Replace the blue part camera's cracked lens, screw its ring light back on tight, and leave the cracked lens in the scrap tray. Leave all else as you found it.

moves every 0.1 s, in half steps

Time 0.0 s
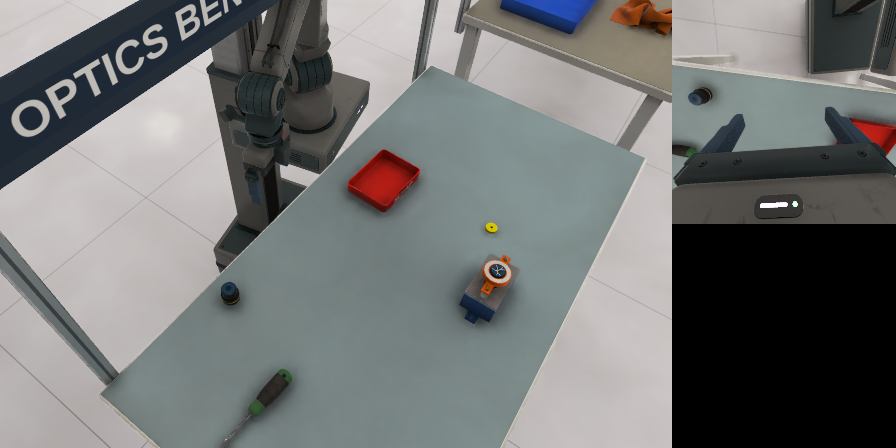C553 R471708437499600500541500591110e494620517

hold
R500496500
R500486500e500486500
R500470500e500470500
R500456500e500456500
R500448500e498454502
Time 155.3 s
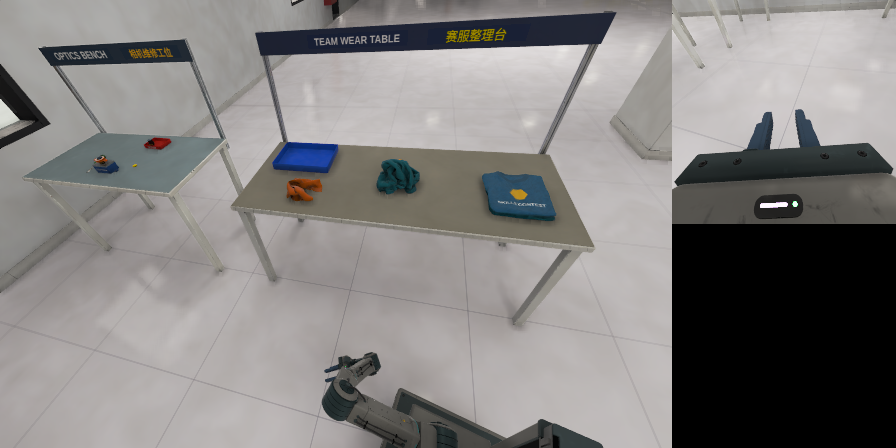C544 R454856363409541492491500600030e475766319

R542614516501490482500e479594549
R539614518503492482500e482596541
R539614518503492482500e489596539
R541614518503490482500e495596538
R542614516503490482500e498592534
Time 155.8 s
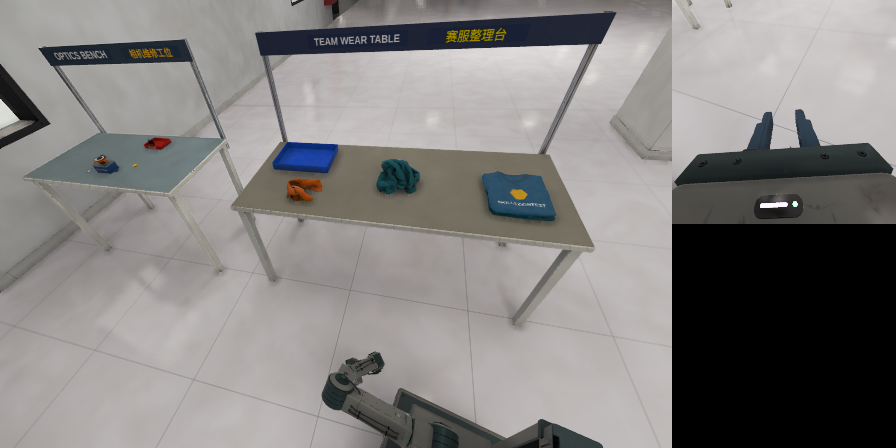C544 R464885367418555485482500598030e472790330

R542612516503492482500e502590531
R539608518503492484500e505590525
R539604518503492484500
R530580514504494489500
R521552508503496493500
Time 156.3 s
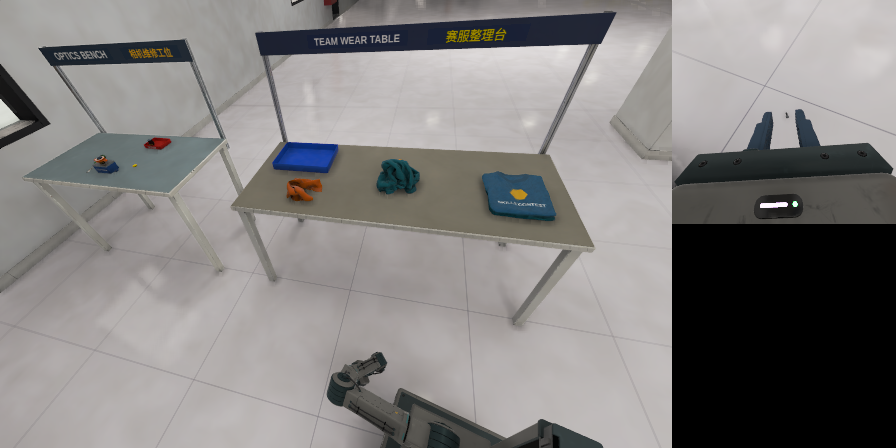C544 R474910371427565481475500597030e473811337

R509526504e500526498
Re497514493
R500500500500500498500
hold
hold
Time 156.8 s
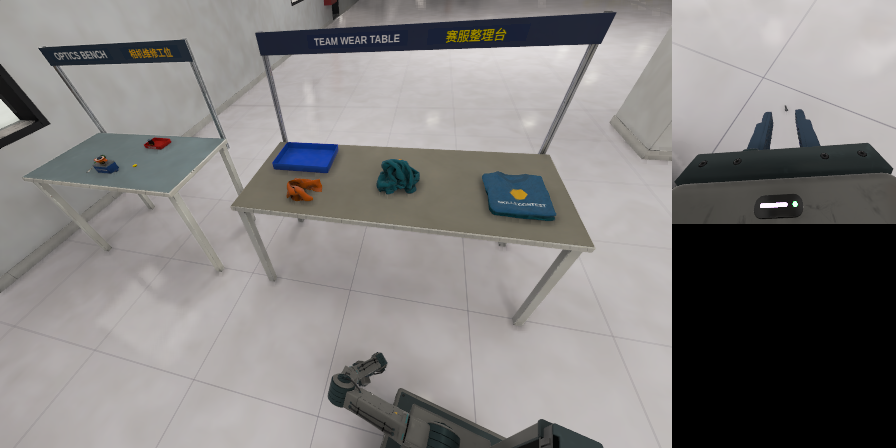C544 R475914372428567481474500597030e473814337

R492510499500498502492
R485522495
R473542493499496506500
R463556491499494508500
R459570488497492507500e511556504
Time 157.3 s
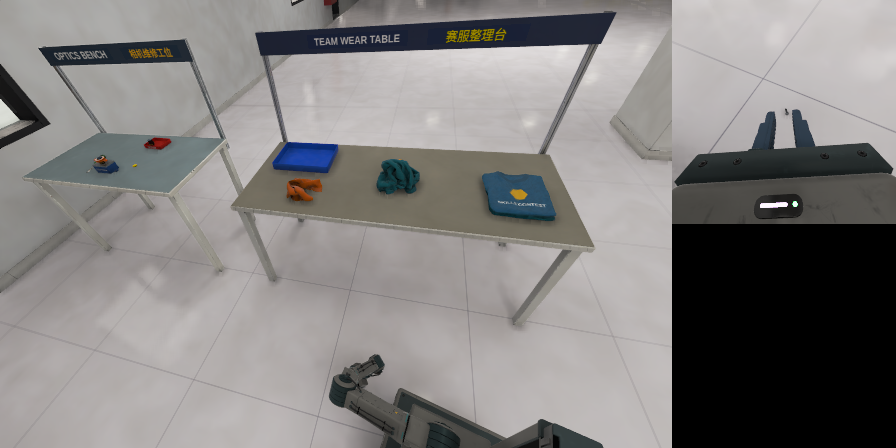C544 R470921371427564478471500596022e475819338

R456572488497492507500e512562500
R456572488499492508500e514562501
R455570490499492508500e518560503
R457570488499492508500e522562504
R459566488497492507500e524560502
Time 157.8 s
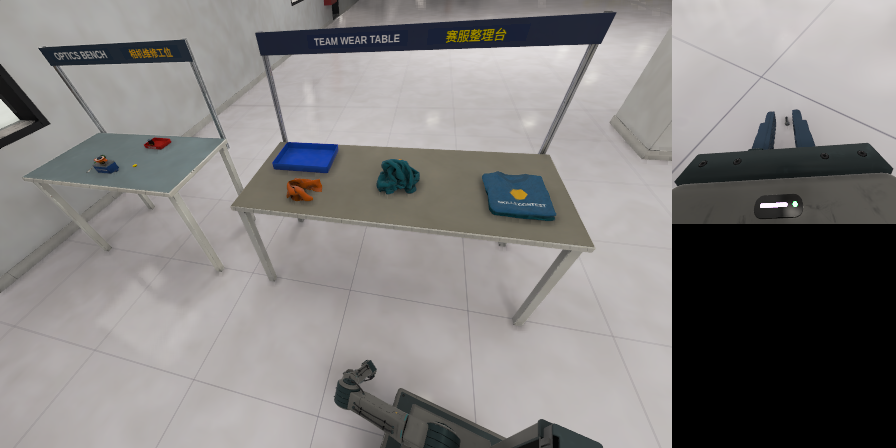C544 R459939368425559470464500593022e479835338

R469550490499494506500
R479534494499496504500
R490516498
hold
hold
hold
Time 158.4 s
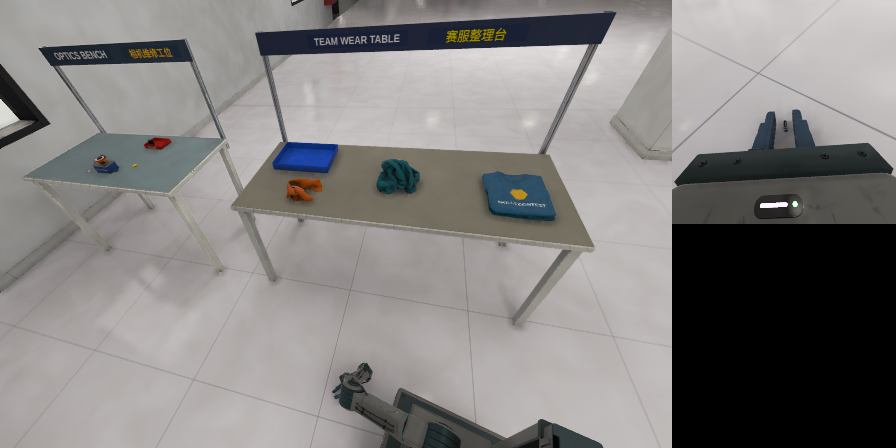C544 R454947366424556467461500592022e482842339

R502504500500498500500
R502508502e510504512
R502512502500498500500e513502519
R500512500e513500519
R500512500
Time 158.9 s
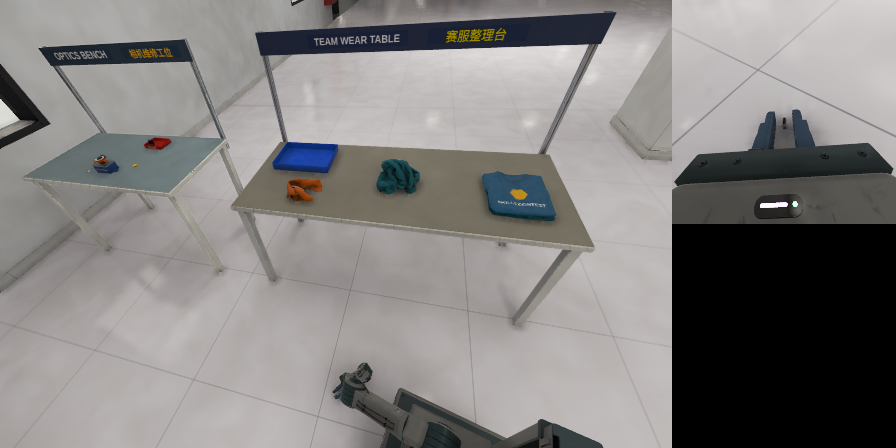C544 R454949366424556466459500591022e484842341

R500510500
R502510500
R502508500
R500504500
R500504500
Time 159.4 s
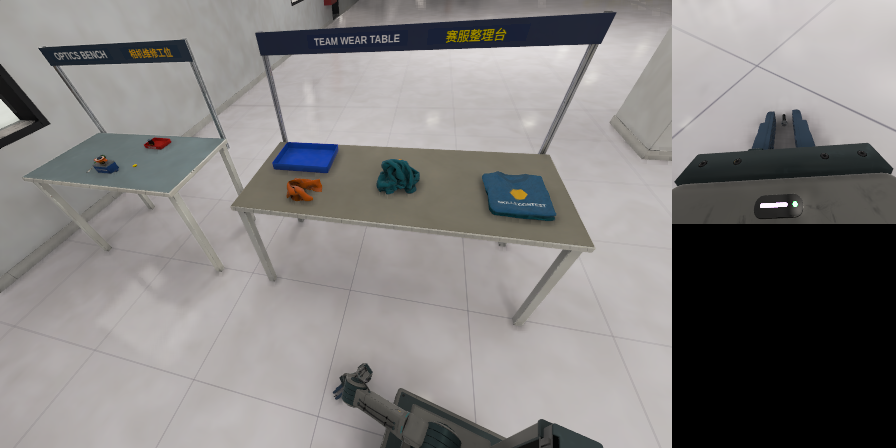C544 R455951366424556466459500591022e485844342

hold
R500500500
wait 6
R498502500
hold
hold
R500500500
R502500500500502500497
hold
R502500500500502500497
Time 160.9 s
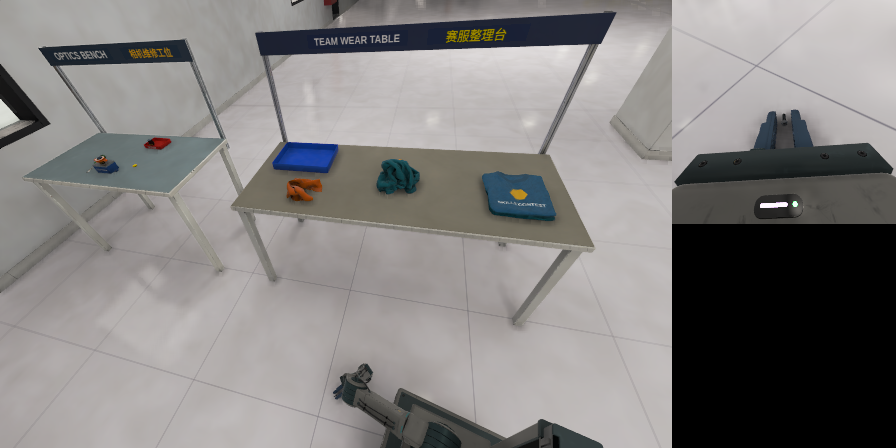C544 R455951366424556467460500592019e485844342

R500500500500500500500
R500500500500500500497
hold
R500500500500500500497
hold
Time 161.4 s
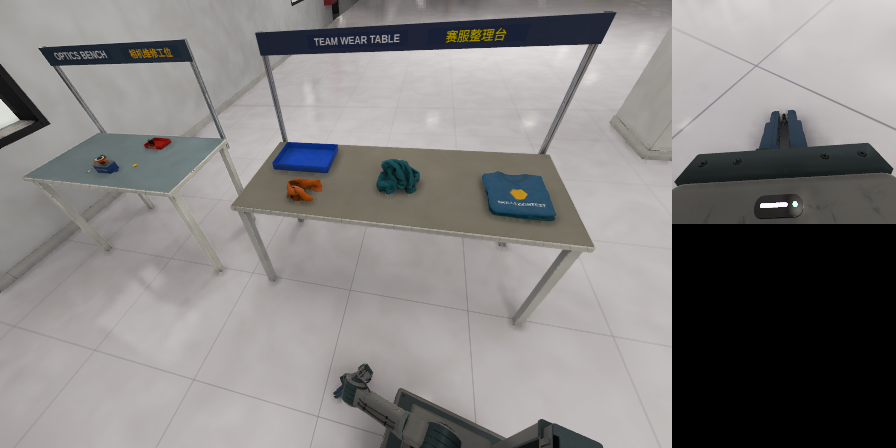C544 R455951366424556467460500592010e485844342

R500500500500500500497
hold
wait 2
R500496500
R500494500
R500488500
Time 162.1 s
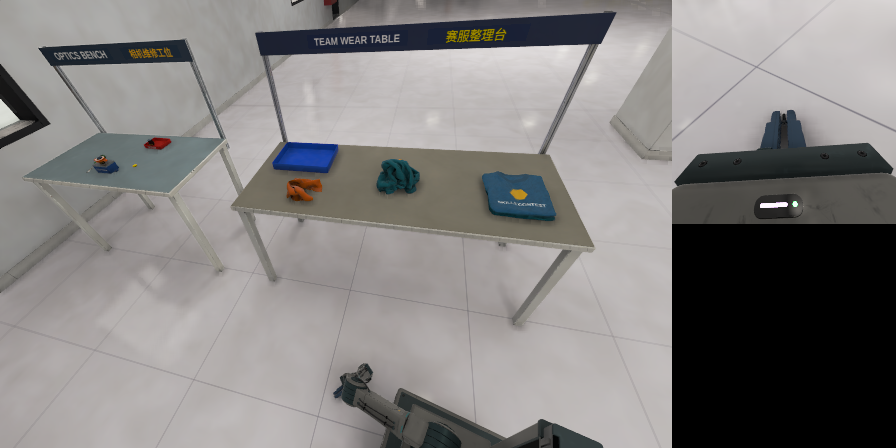C544 R455951366424556467460500592008e485843342

R500482500
R500470500
R498462500
R500456500
R500454500e481464492
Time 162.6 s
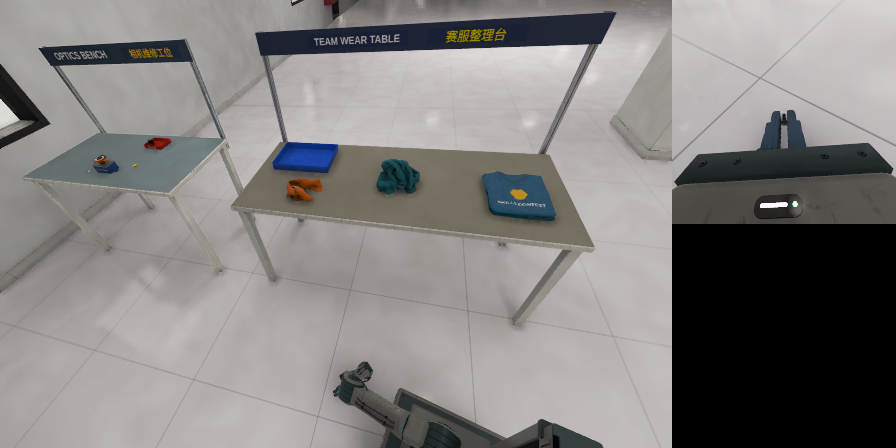C544 R455942366424556467461500592008e482836342

R500462500
R500476500
R500488500
hold
hold
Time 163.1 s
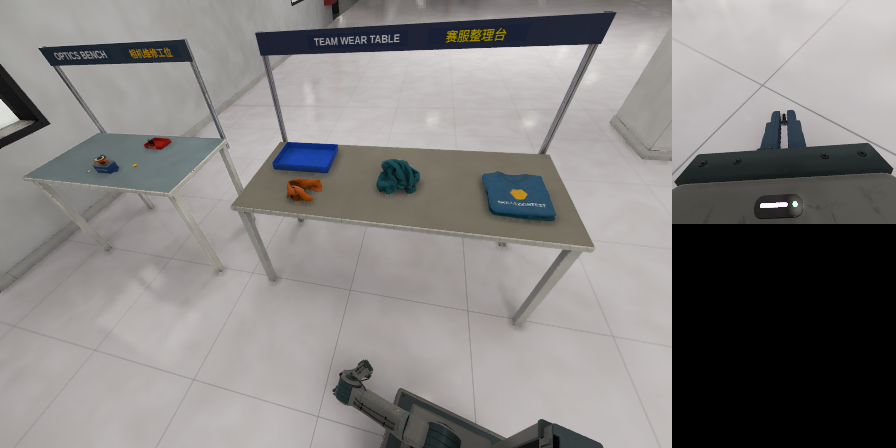C544 R455937367424556467460500592008e480831341

hold
hold
R500494500
R500488500e500488500
R500478500e500480500
R500474500e500474500
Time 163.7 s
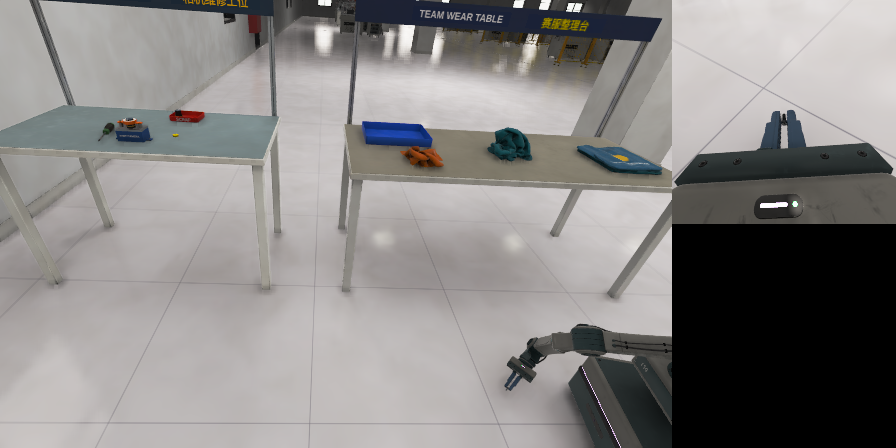C534 R710854459436556447437500577008e741749441

R500468500e500468500
R500460500e500460500
R500452500e500454500
R500448500e498448499
R500448500e498448499
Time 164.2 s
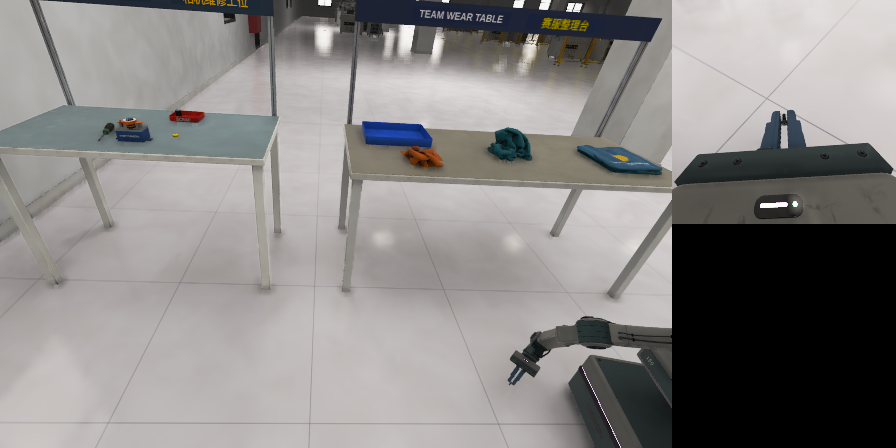C534 R710843459436556447437500577008e741739441

R500450500e498452499
R500456500e500456500
R500458500e500458500
R500460500e502460501
R500456500e500456500
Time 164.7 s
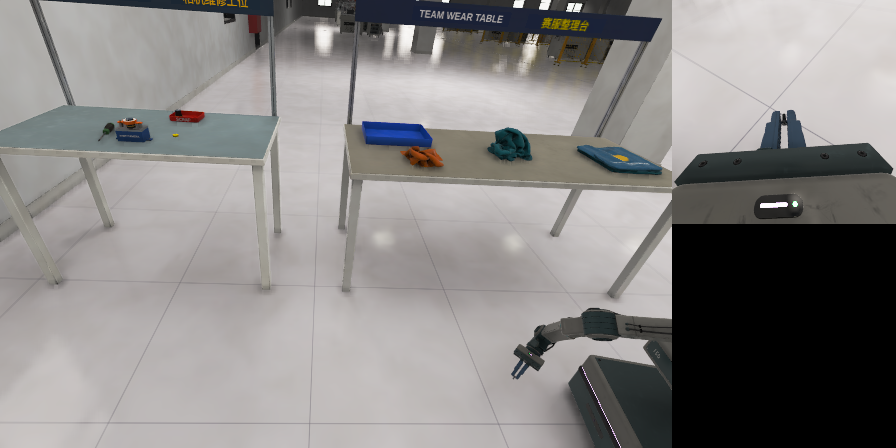C534 R710832459436556447437500577008e741727441

R500456500e500456500
R500458500e500458500
R500456500e500456500
R500456500e500456500
R500458500e500458500
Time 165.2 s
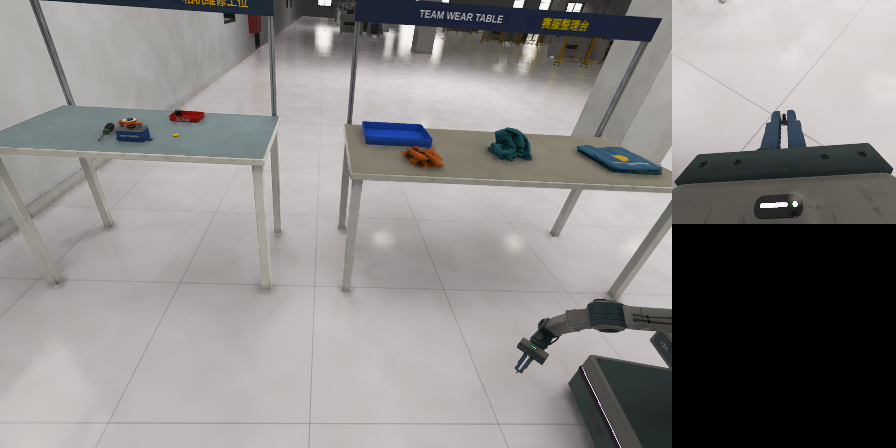C534 R710821459436556447437500577008e740716441

R500460500e500460500
R500458500e500458500
R500456500e500456500
R500456500e500458500
R500458500e500458500
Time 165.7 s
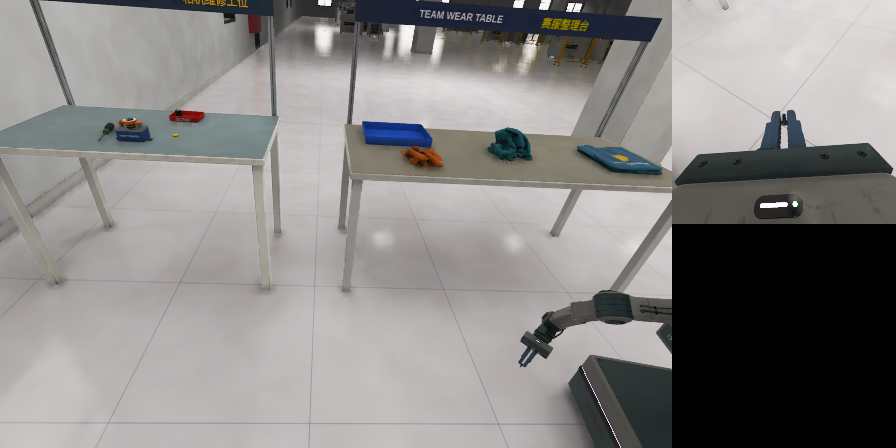C534 R710810459436556447437500577008e740706441

R500462500e502460501
R500458500e502456501
R500452500e500452500
R500452500e498452499
R500458500e500460500
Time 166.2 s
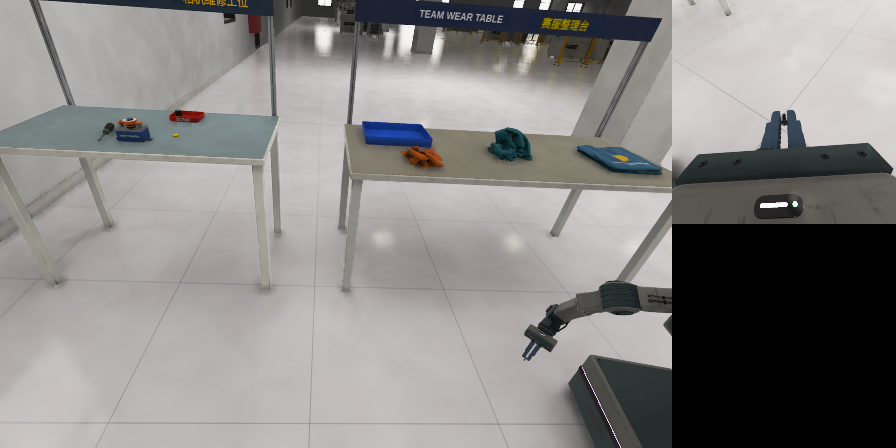C534 R710799459436556447437500577008e741694441

R500458500e500458500
R498456499e500456500
R500458500e500458500
R500458500e500460500
R500460500e500460500
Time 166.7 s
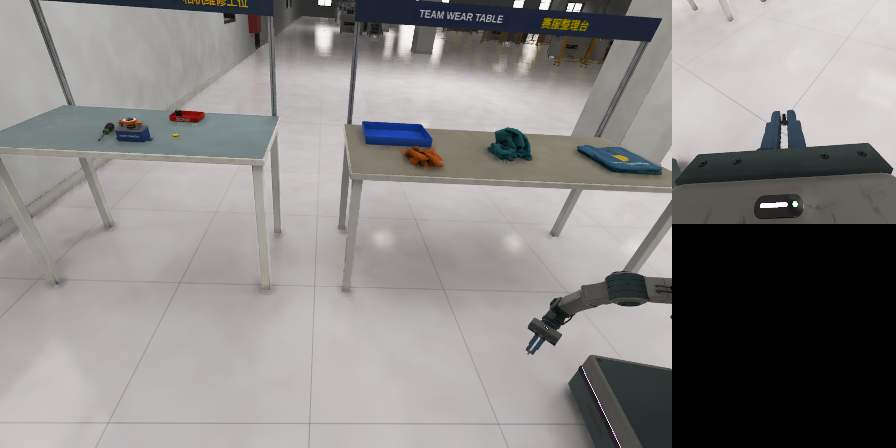C534 R710789459436556447437500577008e741684441

R500460500e500460500
R500458500e500460500
R500456500e500456500
R500456500e500456500
R500458500e500458500
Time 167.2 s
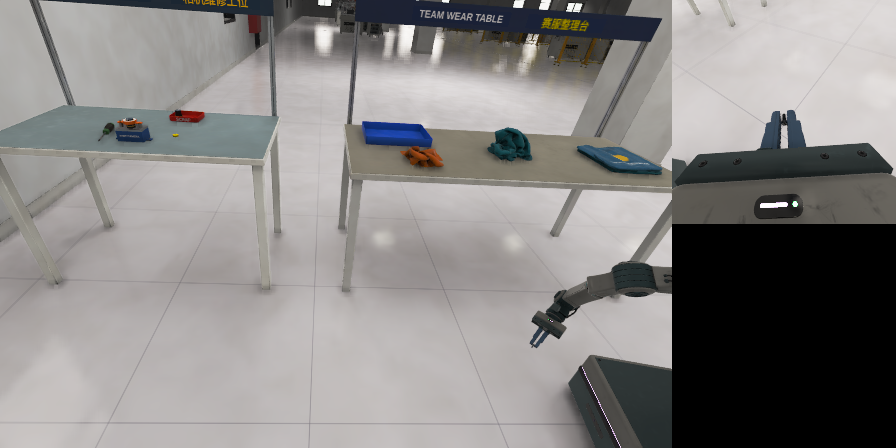C534 R710778459436556447437500577008e740673441

R500460500e500460500
R500462500e500462500
R500462500e500462500
R500462500e500462500
R500460500e500460500
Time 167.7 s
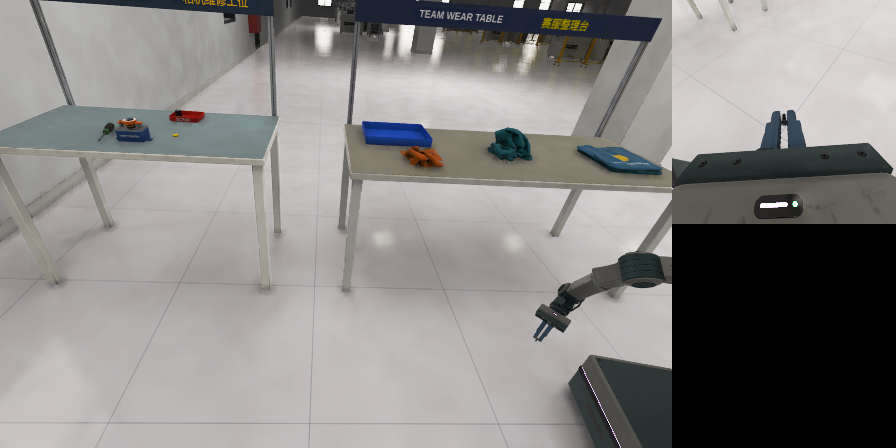C534 R710769459436556447437500577008e740664441

R500462500e500462500
R500462500e500462500
R500464500e500464500
R500466500e502466501
R500474500e504472502
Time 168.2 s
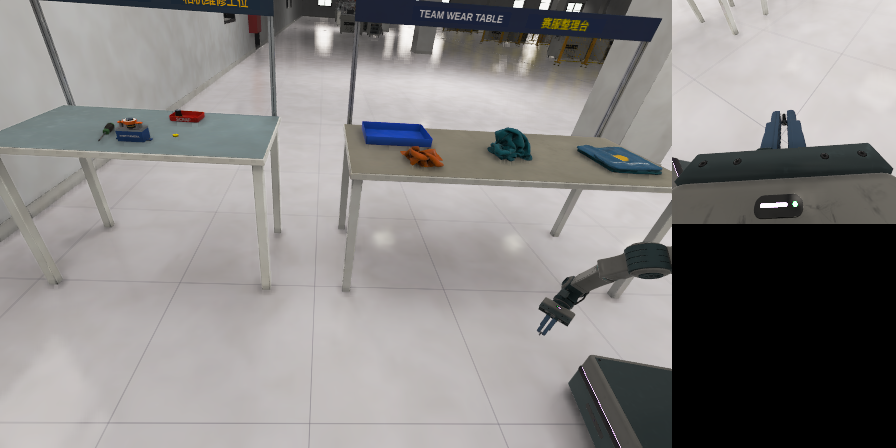C534 R710760459436556447437500577008e741654441

R500482500e504480502
R501490498
hold
hold
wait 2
R500498500
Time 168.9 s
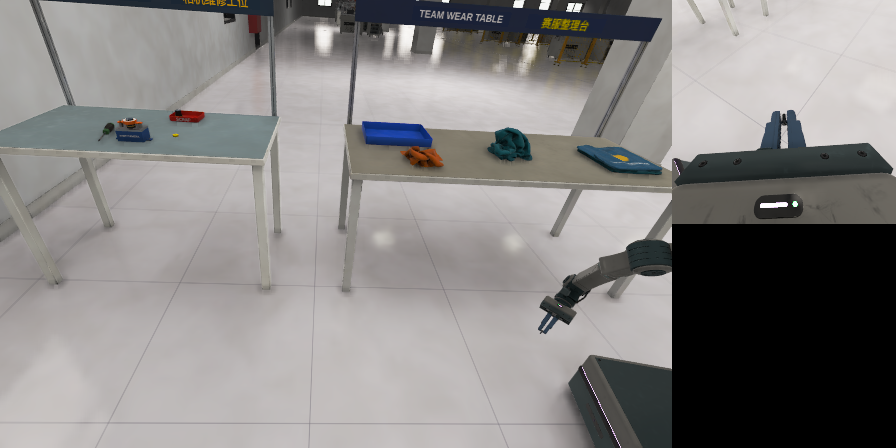C534 R710758458436556447437500577008e741652441

R500494500501498498500
R497488501501496498500
R496482500502494496500e496474507
R496474500504492497500e496462509
R493466501504490496500e494452508
